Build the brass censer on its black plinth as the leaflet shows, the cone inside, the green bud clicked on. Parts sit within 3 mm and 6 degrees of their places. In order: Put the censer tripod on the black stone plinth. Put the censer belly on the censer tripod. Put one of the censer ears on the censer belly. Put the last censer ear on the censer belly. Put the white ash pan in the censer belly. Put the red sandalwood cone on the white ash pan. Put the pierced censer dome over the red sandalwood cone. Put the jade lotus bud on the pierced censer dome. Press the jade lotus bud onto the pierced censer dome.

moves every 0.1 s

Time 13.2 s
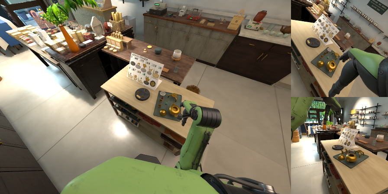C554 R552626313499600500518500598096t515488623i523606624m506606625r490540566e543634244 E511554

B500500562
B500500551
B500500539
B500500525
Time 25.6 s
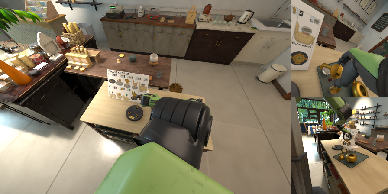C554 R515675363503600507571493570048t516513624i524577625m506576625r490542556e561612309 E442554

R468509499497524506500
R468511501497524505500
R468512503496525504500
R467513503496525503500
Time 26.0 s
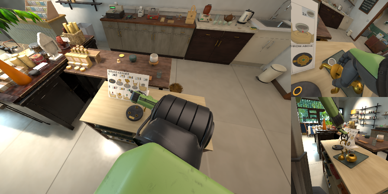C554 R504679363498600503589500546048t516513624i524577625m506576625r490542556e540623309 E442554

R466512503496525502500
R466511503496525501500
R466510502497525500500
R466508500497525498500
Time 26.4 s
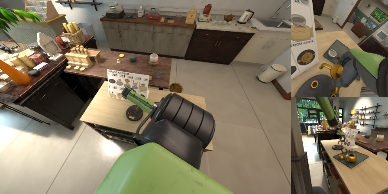C554 R488685364496600498600504507048t516513624i524577625m506576625r490542556e517624313 E442554

R466504498496525496500
R466501495497523495500
R472501491500518497500
R480505488502511499500
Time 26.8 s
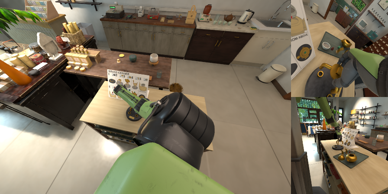C554 R475687362500600495597498475048t516513624i524577625m506576625r490542556e496618318 E442554

R491511490502505501500
R498515495502502501500
R500511499501501501500
R499503500t501530493r500501500
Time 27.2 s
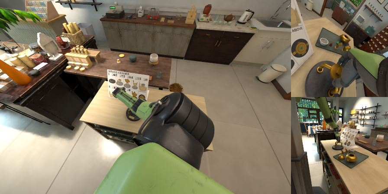C554 R473692360500600497595500470048t516513624i524577625m506576625r490542556e492618317 E442554

hold
hold
hold
hold
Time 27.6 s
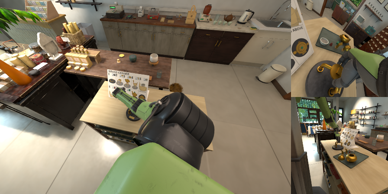C554 R473692360499600497595500470048t515513624i524577625m506576625r490543556e493618317 E442554

R500500500
R499501499501501500500
R499502498
R499503498
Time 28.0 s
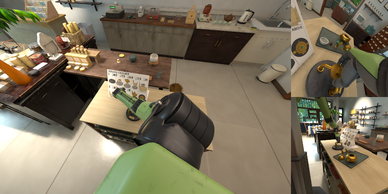C554 R473693360499600498595500469048t515513624i524577625m506576625r490543556e492618317 E442554

R500503499500500501500
R500503500
R500503500
R500503500
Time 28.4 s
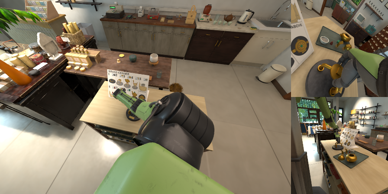C554 R473695359499600498595501469048t515513624i524577625m506576625r490543556e492617317 E442554

R500503500
R500504500
R499502500500501500500
hold
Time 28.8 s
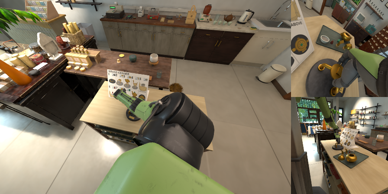C554 R473697360498600497595501469048t515513624i524577625m506576625r490543556e490616318 E442554

hold
hold
R500502499t501516498i499492499m500492498
Rt501500500i500499500m500499500
Rt500499500i500502500m500502500
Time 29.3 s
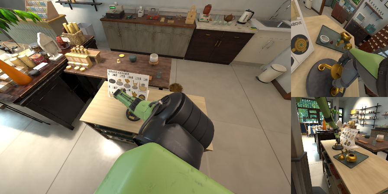C554 R473697360498600498595501468050t515512624i524577625m506577625r490543556e490616318 E442554

Rt500498500i500503500m500503500
R500501500t500497500i500504500m500504500
Rt500494500i500507500m500507500r500499502
Rt500493500i500509500m500509500r500498506
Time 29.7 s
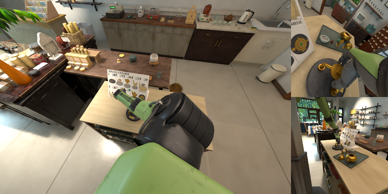C554 R473697360498600498595501468059t515508624i524582625m506582625r490543556e490616318 E442554

Rt500496500r500497507
Rr500498506
Rr500499504
R499495500500499500500i499500500r500500503
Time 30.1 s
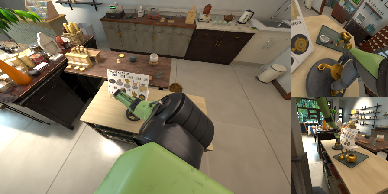C554 R473697360498600498595501468070t515504624i524589625m506589625r490540564e490616318 E442554

R499487500
R499479501500499498500
R498474503498501497500
R498476504496502496500
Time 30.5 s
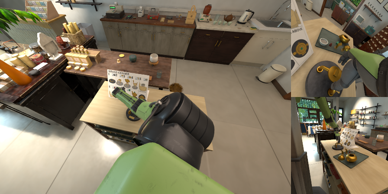C554 R472690360500600497595499469070t515504624i523589625m506589625r490540566e492617318 E442554

R497484504494503496500
R498493502495502497500
R499497501497501498500
hold
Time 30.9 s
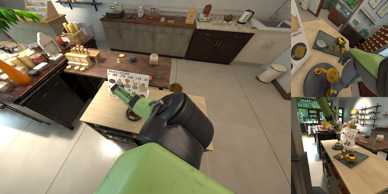C554 R472686361504599490594493466070t515504624i523589625m506589625r490540566e488613321 E442554

hold
R500500499500500500500
hold
hold
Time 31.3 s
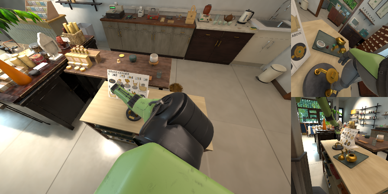C554 R472685361504599490594493466070t515504624i523589625m506589625r490540566e488613321 E442554

hold
hold
R504500508501496503500t500509500i500492500m500492500
R508499518502491505500t500512500i500488500m500488500
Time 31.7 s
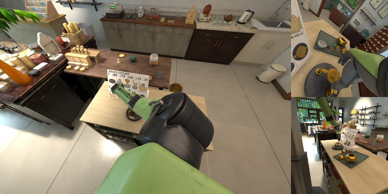C554 R473686363502600491595495470061t515509624i523584625m506584625r490540566e489613321 E442554

R513499525503486508500t500512500i500489500m500489500
R515499526505481509500t500503500i500499500m500498500
R516501520505478508500t501512498i500495499m500494498r500500498
R515502513504476507500t500499500i500499500m500499500r500500501
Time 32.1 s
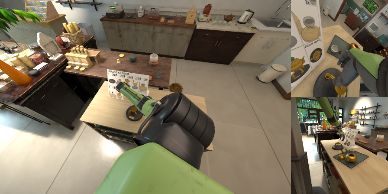C554 R478686372493600496600507496041t515520624i523576625m506575624r490540565e500618321 E442554

R514502505503475506500t500510499i500493500m500493499r500500499
R512502500503475505500t499497501i500500501m500501501r500500501
R511502495502475503500
R510501492501475502500i500502500
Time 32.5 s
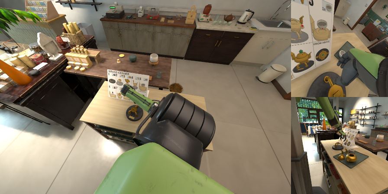C554 R482686373488599496595512528040t515520624i523575626m506575625r490540566e516623316 E442554

R510501489501475502500t500498500
R510501488501475502500
R509500485501475501500
R509499483501475501500
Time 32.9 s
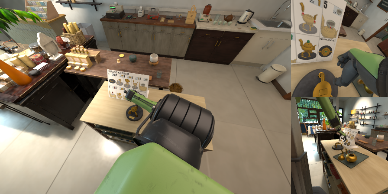C554 R487686367488599493576514563042t515518624i523575626m506576625r490540566e530625310 E442554

R509499482501475501500
R509499480501475501500
R508498479501475501500
R508497479501475500500
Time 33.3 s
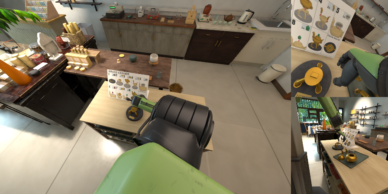C554 R491685359491599491549513586043t515518624i523575626m506576625r490540566e545624304 E442554

R507496479501476500500
R506497480501479500500
R505497484501484500500
R503498489501488500500
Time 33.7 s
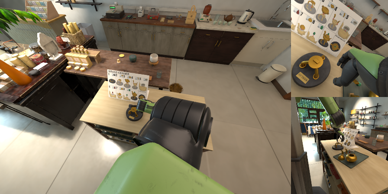C554 R494684352494599490524511597043t515518624i523575626m506576625r490540566e557620301 E442554

R501499494
R500501498500498500500
hold
hold
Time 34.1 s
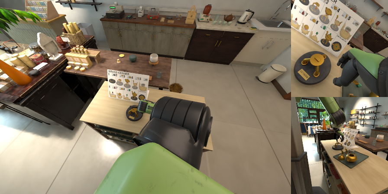C554 R494684351494599490520511597043t515518624i523575626m506576625r490540566e559619300 E442554

B499500500
B492500503
B480500508
B465500513
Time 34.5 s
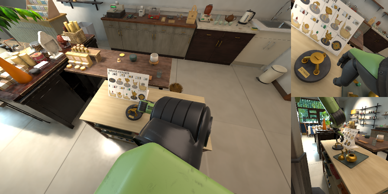C554 R495684350494599490520511597043t515518624i523575626m506576625r490540566e559619299 E442554

R503498497 B453499518
B443499522
B437499524
B436499523
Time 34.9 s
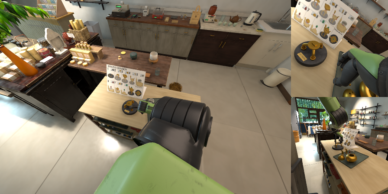C554 R494684351494599490520511597043t515518624i523575626m506576625r490540566e559619300 E442554

B439499524
B446499521
B456499517
B469499512
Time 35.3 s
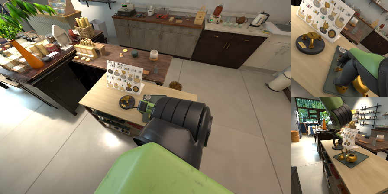C554 R493684351493599490520511597043t515518624i523575626m506576625r490540566e557619301 E442554

B484500505
B495500494
B501500478
R499501501 B501500460
